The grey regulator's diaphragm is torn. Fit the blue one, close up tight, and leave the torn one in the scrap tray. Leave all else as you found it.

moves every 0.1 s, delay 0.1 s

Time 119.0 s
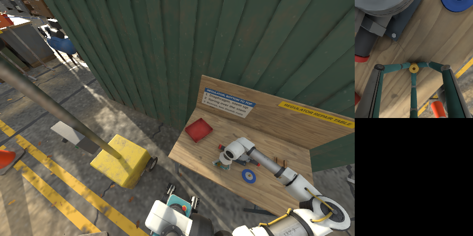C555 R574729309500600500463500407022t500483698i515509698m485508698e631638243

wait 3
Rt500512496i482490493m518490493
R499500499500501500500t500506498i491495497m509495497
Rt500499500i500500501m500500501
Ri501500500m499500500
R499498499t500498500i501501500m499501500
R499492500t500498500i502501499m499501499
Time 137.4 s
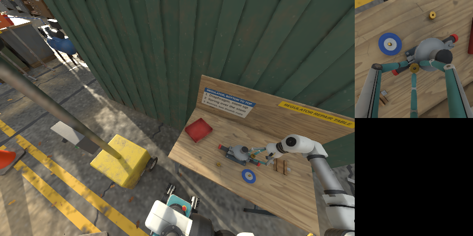C555 R628703316481598509492489599038t500475700i523513699m478513700e634633220

R499499499500501500500
hold
hold
R498498500500499499500t500503500i498499501m503498500
Rt500506500i496498501m504497500
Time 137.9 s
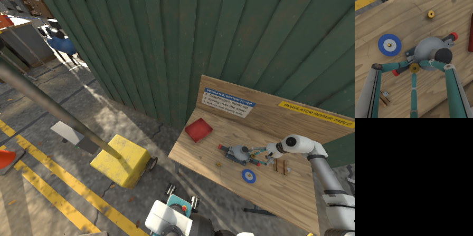C555 R628704316481598509494489599038t500475700i523513699m478513700e634633220

R498498500500497499500t500506500i496498500m504497500
R498498500501495499500t500505500i495497500m505497500e499497502
R499499500502489498500t500503499i496498499m503498499
R498498500503480497500t500509497i489493496m510494496
R498498500506462495500t500516494i481489492m519490492
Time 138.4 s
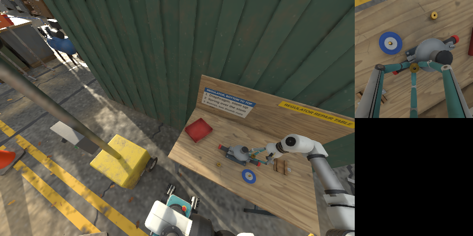C555 R628703316482598509485488598025t500481700i517510700m484509699e634631220

R498498500509446493500t500520493i476485490m524488490
R498498500511436493500i476485490m524487490
R498498500511432493500t500519493m524487490e501504501
R499498500511431494500i477484490
R499498500512430494500m525487489
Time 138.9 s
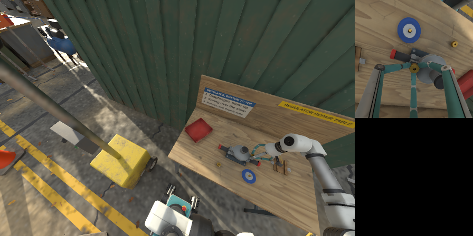C555 R628703316484598508415482549022t500484698i514510699m484508699e634633221

R499498500512430494500t500518494i478483490m526487489
R498498499512430494500e501505500
R498498499512430494500
R498498499512430494500
R499498499512431494500i480483491m528488488
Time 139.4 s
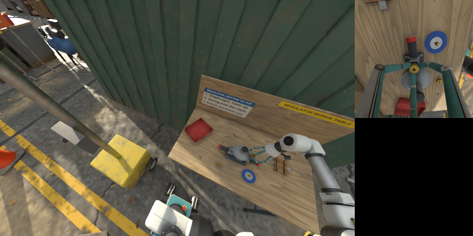C555 R628704316484598508417491445021t500484698i513510698m484507700e635636221

R499497500512431494500
R499497500512430495500i482483492e501505499
R499497499512430495500
R498497499512430495500
R499498499512430494500m529489487
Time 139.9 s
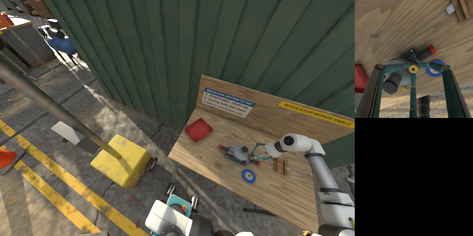C555 R628704317484598508508509401021t500483699i514509697m484508699e635638222

R499498499512430494500e500505499
R499498499512431495500t500520493i481486493m527489488
R499498500512431495500
R499498500512431495500i479488492m524488490e501503499
R499498500512430495500
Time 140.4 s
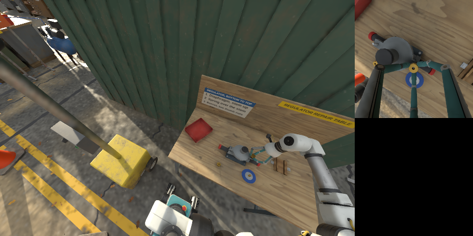C555 R628703316484598508591518463021t500482699i516507698m486509698e636640222

R499498500512430495500
R499498500512430495500i477488491m523487490
R499498500512432495500e501504500
R499498500511441497500
R499498500510453498500i476488490m521487491
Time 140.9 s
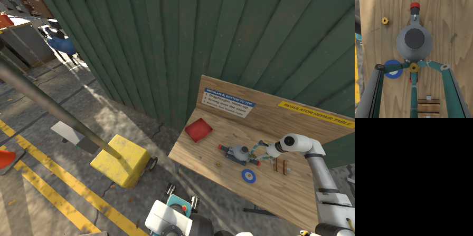C555 R628703316483598508576508564021t500483699i517507699m487508698e636641222

R499498500506471499500
hold
R498498500501496500500
hold
Ri475487490m521486491
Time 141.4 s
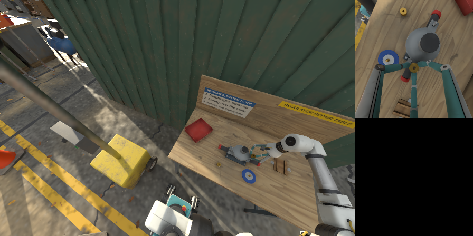C555 R628703316482598508550502586021t500483699i516508699m486508698e636642221

Rt500515495i481490493m516489494
R499498500500502501500t500505499i494497498m506496499
R499498499500506502500t500499500i501500500m500501500
R499499499498517504500t500499500i501501500m499501500
R499499499496529506500t500499500i501501500m499501500
R499499499492545507500t500498500i502501500m498500500e501500498
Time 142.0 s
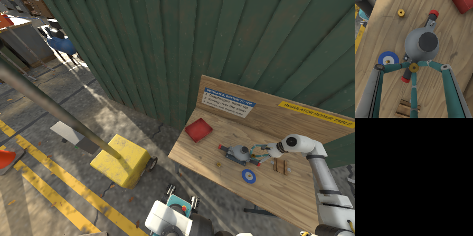C555 R628703316480598509557503582025t500481699i518509700m485510698e636642221

R499499499489557508500t500495500i504503499m496501500
R499499499486564508500t500495500m494502501
R499498499485567508500m496502501e500498500
R498498499485567508500i500501500
R498498500485567508500e500496499
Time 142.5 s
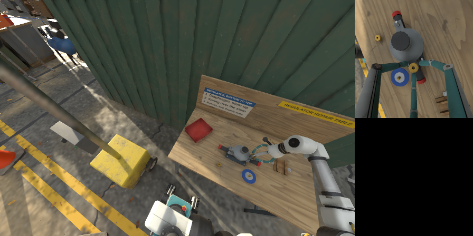C555 R628703316478597511597521510037t500475699i522512699m479512699e636642219

R498500499485567508500
R499499500485568508500m499501500
R499499499485568508500
R498498499484568508500
R498498499484567508500
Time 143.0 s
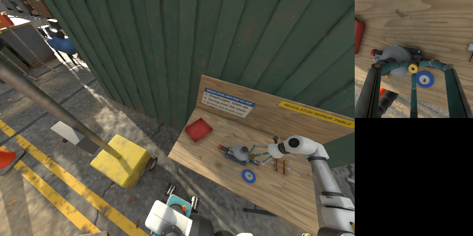C555 R628703316477597512553522418038t500475699i522512699m478513699e636641219

R498498500484567508500
R499498500484567507500e498491499
R499499499484567507500
R498498499485567507500
R498499499485568508500e499495498
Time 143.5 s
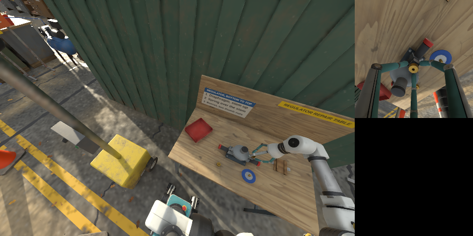C555 R628703317477597511453499412038t500475699i522512699m478513699e636639219

R499499500485568508500
R499499500484567508500
R498498500484567508500
R498498499485567508500e499495500
R498498499485568508500
